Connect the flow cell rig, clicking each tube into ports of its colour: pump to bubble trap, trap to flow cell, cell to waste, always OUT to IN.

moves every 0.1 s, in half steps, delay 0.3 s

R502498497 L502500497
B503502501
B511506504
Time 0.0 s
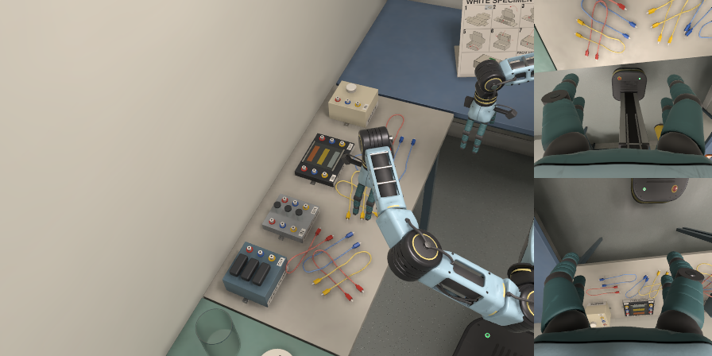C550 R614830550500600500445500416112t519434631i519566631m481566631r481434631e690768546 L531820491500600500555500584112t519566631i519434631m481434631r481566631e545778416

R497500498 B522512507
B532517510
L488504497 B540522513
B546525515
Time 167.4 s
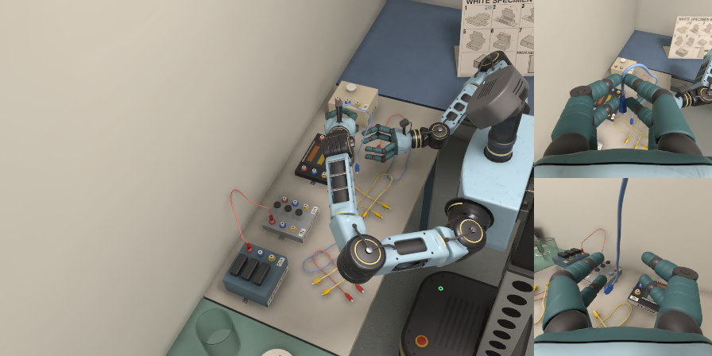C550 R534847562400500495495500600048t519468631i519532631m481532631r481468631e643829615 L514800547511542590599500488001t518508632i519491632m481488631r481511631e517789423

R512506496491498504500t500505500i500495500m500495500r500505500
R524512492482496505500t500504500i500498500m500498500r500502500
R535520489470494507500t500504499i500493499m500493499r500507499
R538526489459494509500t500504500i500495500m500496500r500504500
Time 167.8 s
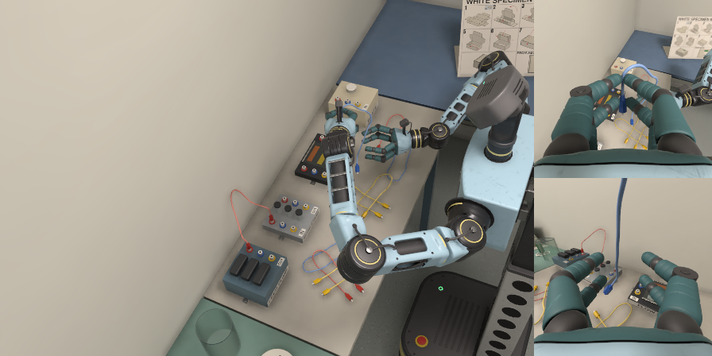C550 R534847562400500495495500600048t519468631i519532631m481532631r481468631e643829615 L514800547511542590599500488001t518508632i519491632m481488631r481511631e517789423

R529536488450492511500t500504500i500495500m500496500r500504500
R516546486446492511500t500504501i500496501m500496501r500504501
R498554485445492512500t500504500i500495500m500496500r500504500
R488556485448492512500m500496500r500504500
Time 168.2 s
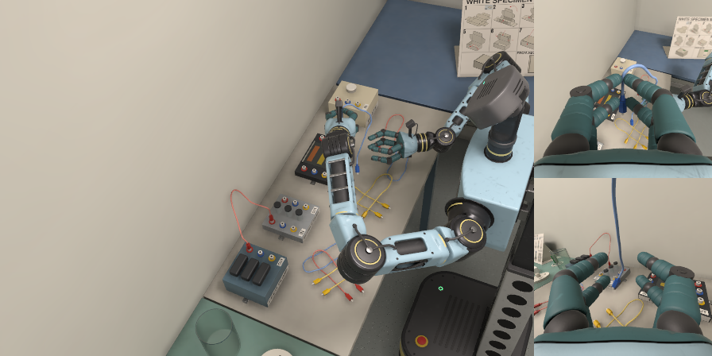C550 R539851560400495492491518598036t519474631i519526631m481526631r481474631e646830614 L514800547511542590599500488001t518508632i519491632m481488631r481511631e517789423

R486546489459494509500t500504499i500494498m500494499r500506499
R489530491475496506500t500501500i500499500m500498500r500502500
R496516495t500503500i500495499m500495499r500505499
Rt500500501i500502501m500501501r500499501
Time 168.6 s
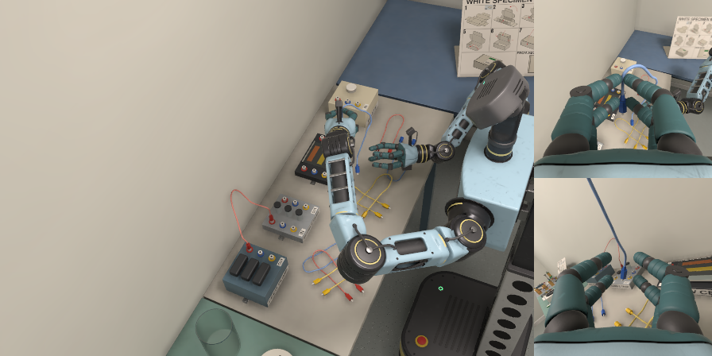C550 R539860558402485491485547587027t519478631i519521631m481522631r481478631e644837612 L514800548511542590599500488001t518508632i519491632m481488631r481511631e517789423

R501502498498500499500
hold
Ri500501500m500501500r500499500
hold
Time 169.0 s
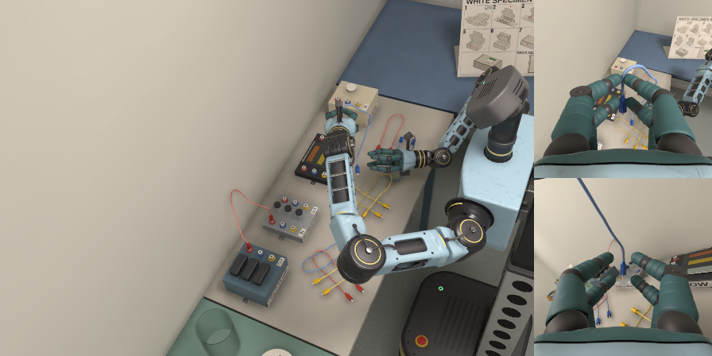C550 R538862557402482491483553583022t519480631i519518631m481519630r481481631e642841610 L514800547511542590599500488001t518508632i519491632m481488631r481511631e517789423

R497500498500498500500t500497500i500502500m500503500r500497500
R489500498498494499500
R479502496496492500500i500502500m500502500
R472502496496490500500
R468502494496492500500e473504502
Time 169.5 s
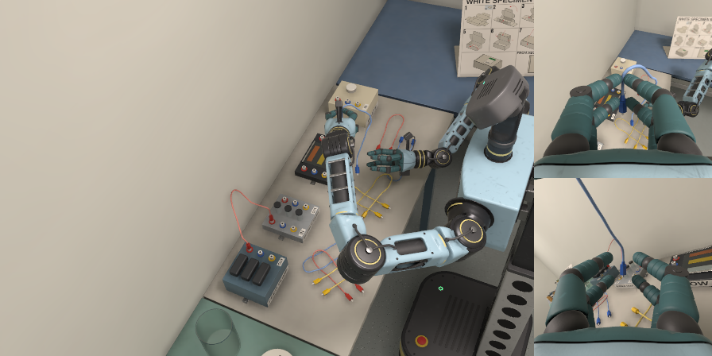C550 R538863557402483491483553583026t519479631i519521631m481521631r481479631e642841610 L514800547511542590599500488001t518508632i519491632m481488631r481511631e517789423

R468498494
R473496494
R479496496500498500500
R488496497
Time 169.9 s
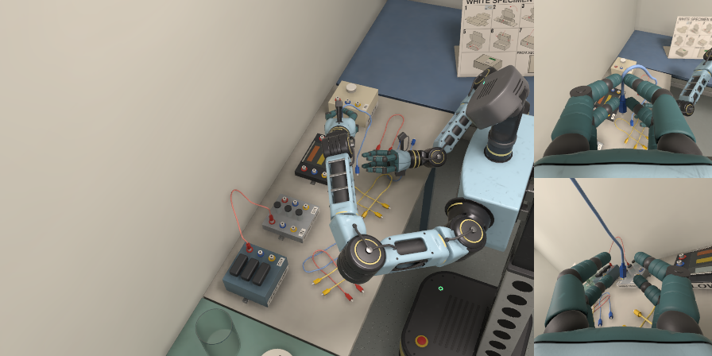C550 R533863557402483486479555580030t519477631i519523631m481523631r481477631e639842610 L514800547511542590599500488001t518508632i519491632m481488631r481511631e517789423

hold
hold
hold
R499500497t500502500i500499500m500499500r500502500
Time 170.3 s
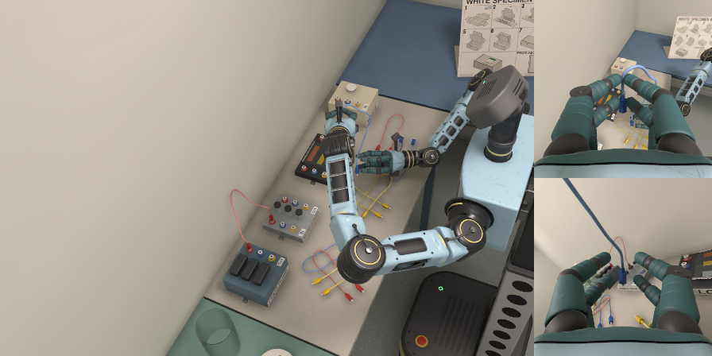C550 R529863556403483485478556580030t519477631i519523631m481523631r481477631e636843610 L514800547511542590599500488001t518508632i519491632m481488631r481511631e517789423

R499500497502502501500t500508498i500490497m500490497r500511497
Rt500502499i500498499m500498499r500502499
R499500497i500500501m500500501
R493498496500502500500t500498501i500503501m500503501r500497501
R488496497
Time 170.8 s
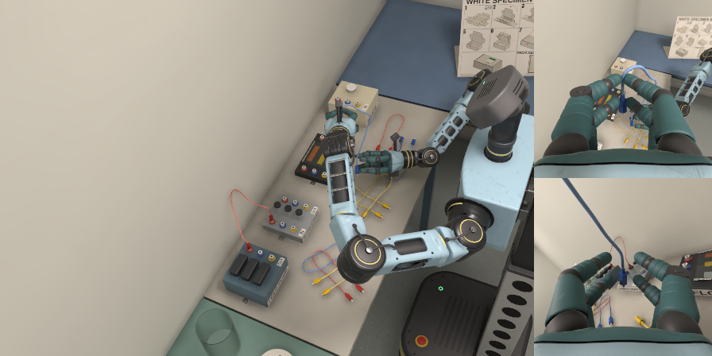C550 R528863556403483485478556580025t519479631i519521631m481521631r481480631e636843610 L514800547511542590599500488001t518508632i519491632m481488631r481511631e517789423

R488496497
R490496496
R495498497
hold
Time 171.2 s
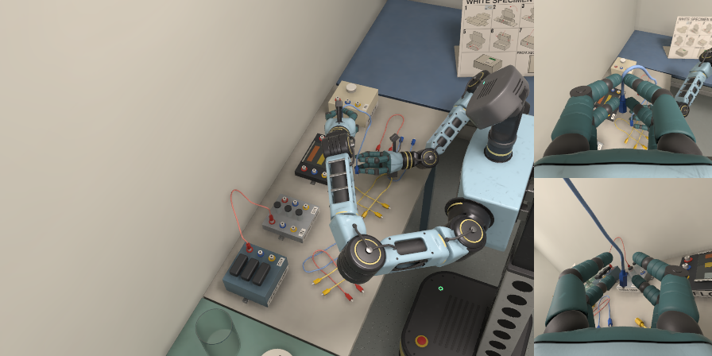C550 R527863555403483486479555580025t519479631i519520631m481521631r481480631e635844610 L514800547511542590599500488001t518508632i519491632m481488631r481511631e517789423

hold
Rt500505500i500496500m500495500r500505500
hold
Rt500505500i500496500r500505500
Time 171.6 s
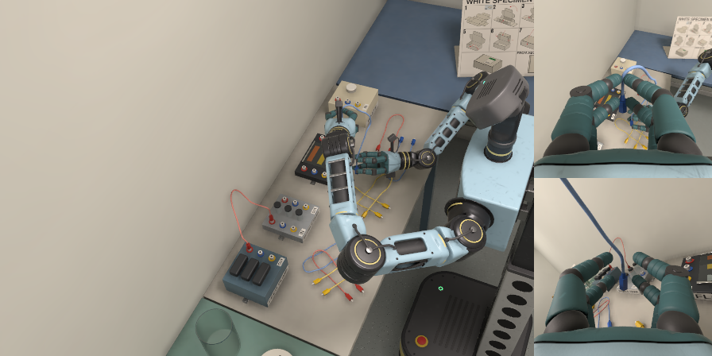C550 R526862555403483486479555580025t519479631i519521631m481521631r481479631e634845609 L514800547511542590599500488001t518508632i519491632m481488631r481511631e517789423

Rt500505500i500496500m500495500r500505500
Rt500505500i500496500m500495500r500505500
Rt500506500i500496500m500495500r500505500
Rt500506500i500496500m500495500r500505500
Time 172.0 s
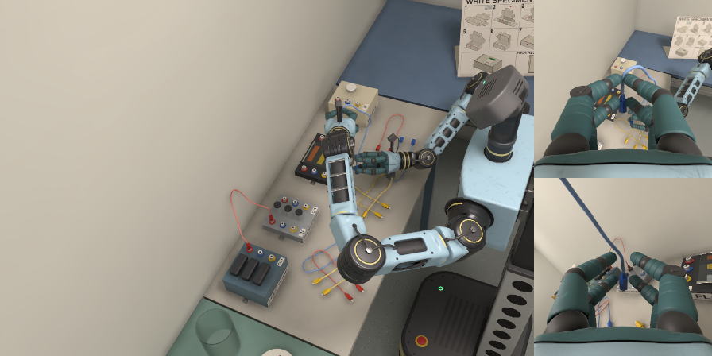C550 R526862555403483486479555580017t519484631i519517631m481517631r481484631e633845609 L514800547511542590599500488001t518508632i519491632m481488631r481511631e517789423

Rt500506500i500496500m500501500r500500499
Rt500506499i500496500m500501499r500500499
Rt500506499i500495500m500500499
Rt500506500i500495500
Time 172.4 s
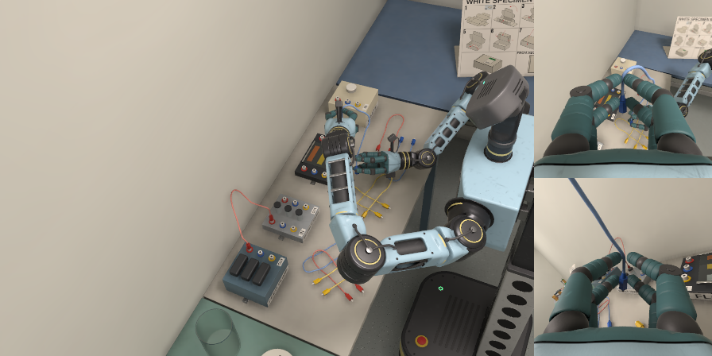C550 R526862555402483486479555580004t519492631i519512631m481513632r481488632e634845609 L514800547511542590599500488001t518508632i519491632m481488631r481511631e517789423

Rt500502499i500499499
Rt500515492i500479490m500480492r500519492
Rt500526482i500462474m500463477r500536477
Rt500534474i500454461m500456464r500544464
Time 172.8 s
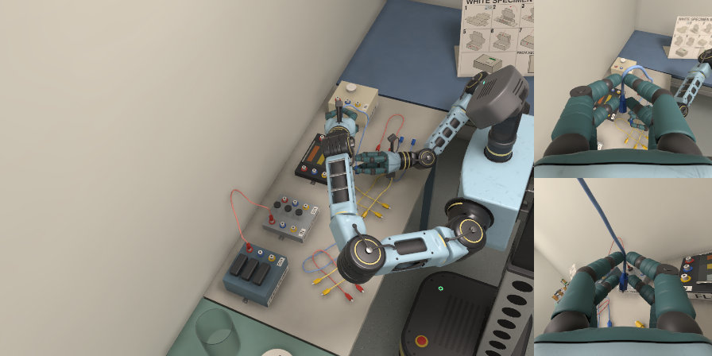C550 R526862555402483486479555580002t519494633i519512632m481514631r481487631e634845609 L514800547511542590599500488001t518508632i519491632m481488631r481511631e517789423

hold
hold
R493496515508502498500 L503504488499500497500t500476486i500534478m500530482r500470482
R484494528517504496500 L504512474498502489500t500467476i500545461m500542467r500459467
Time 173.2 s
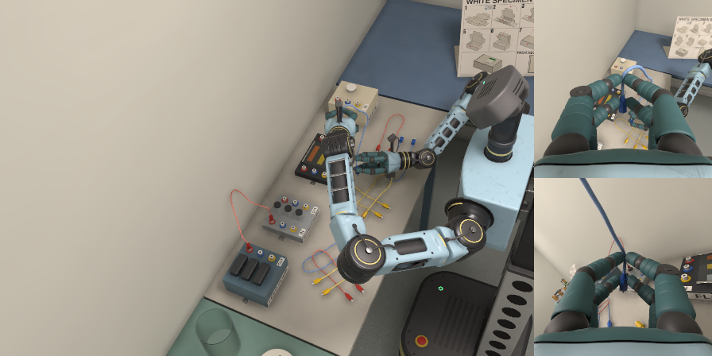C550 R526862555402483486479555580000t519495632i519511631m481512631r481490630e634845609 L514800547511542590599500488001t518508632i519491632m481488631r481511631e517789423

R483494534525506494500 L507532445496504469500t500466475i500546459m500543465r500458465
R485494531529506495500 L505556422496508450500
R488496526529508495500 L493582425504504438500
R493498522529510495500 L483604442512498437500
R496500521528512497500 L478612464523482453500
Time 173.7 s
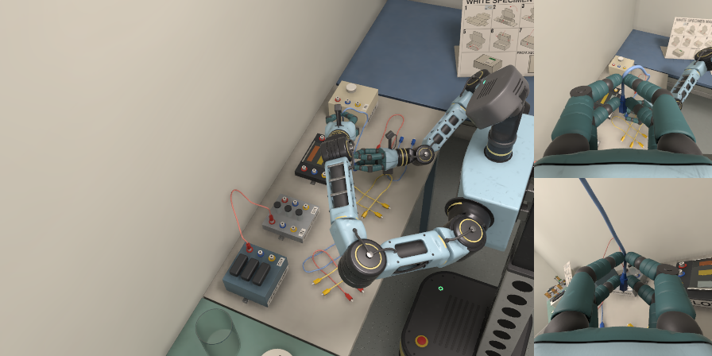C550 R524862559402485487481550585000t519495632i519511631m481512631r481490630e634843610 L515802544514542589599493488000t518507632i519491632m481489630r481511630e517792420

R499500521527512496500 L478606479529466476500
R501500517523512498500 L485592486529456499500
R503500514518510497500 L492576490526450514500
R502500511515508498500 L495562492521450523500
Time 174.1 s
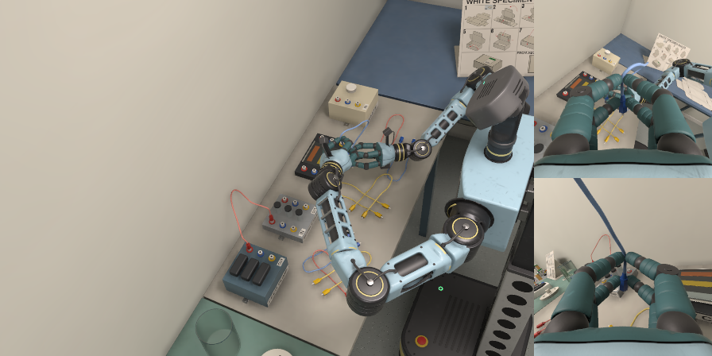C550 R522862563401490490487535593000t519495632i519511631m481512631r481490630e634841611 L512817533526530592591461487000t518507632i519491632m481489630r481511630e520807410

R502502511515508498500 L496554495519450526500
R502502511514508497500 L497550498517452525500e497522508
R504502509514508497500 L498550499518450523500e490536520
R502502508514506497500 L497552498518450521500
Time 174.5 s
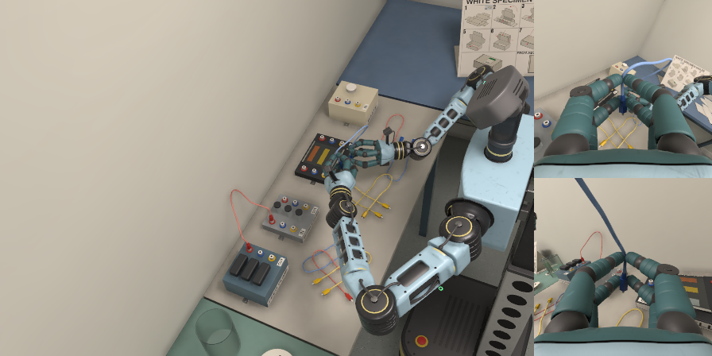C550 R522862566400493495493523597000t519495632i519511631m481512631r481490630e634840612 L509832532499515599593465506000t518507632i519491632m481489630r481511630e525815403

R502500508514506497500 L496554500518448521500
R504502509514506497500 L494558501517448522500
R502502511514506497500 L495566504511446524500
R502502515517506496500 L490582508499452528500
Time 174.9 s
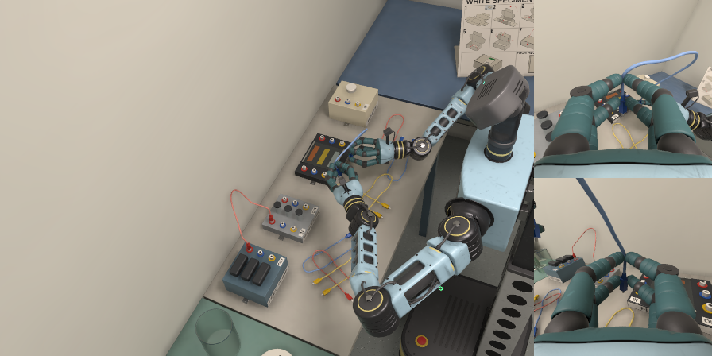C550 R522863568400495499498515599000t519495632i519511631m481512631r481490630e634840612 L508840532470502595593476530000t518507632i519491632m481489630r481511630e524820405

R503502518518506495500 L485594512483460527500
R503502518513506494500 L483584513473476516500
R502502515508506495500 L485564509472490503500e492508528
R504502509 L491536504479500496500
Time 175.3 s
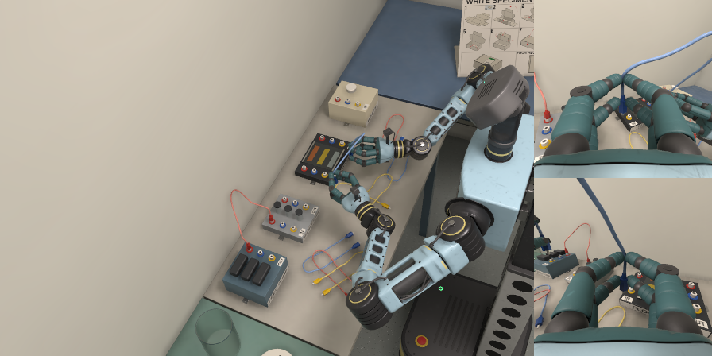C550 R522863570400497501501508600000t519495632i519511631m481512631r481490630e635839612 L506849532447491584584484552000t518507632i519491632m481489630r481511630e521832416

hold
hold
L500500500498500499500
hold
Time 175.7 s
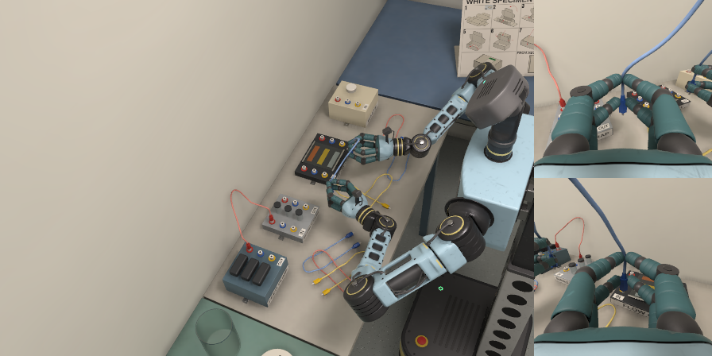C550 R522864573400500505505500600000t519495632i519511631m481512631r481490630e635838613 L503863534437498577577499563000t518507632i519491632m481489630r481511630e520836423

hold
hold
R501498498 B500501500
B500509500
B500521500
